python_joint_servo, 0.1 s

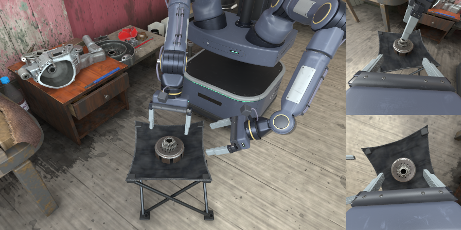R joints -22 86 2 36 -25 52 8, 678 86 163, 26 12 -96, 42 -91 0, 110. L joints 30 67 7 68 48 52 49, 617 220 147, 37 -78 -50, -91 -42 0, 110. Torso joints 88. Camera 1150 460 773, -59 -45 -68, -61 79 0
right.servo_j([-0.376, 1.496, 0.036, 0.621, -0.437, 0.903, 0.148])
right.gripper.move(0.110)
left.servo_j([0.532, 1.178, 0.120, 1.188, 0.841, 0.903, 0.855])
left.gripper.move(0.110)
torso.move(0.088)

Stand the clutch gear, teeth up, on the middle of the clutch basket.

right.servo_j([-0.397, 1.418, 0.043, 0.634, -0.424, 0.975, 0.141])
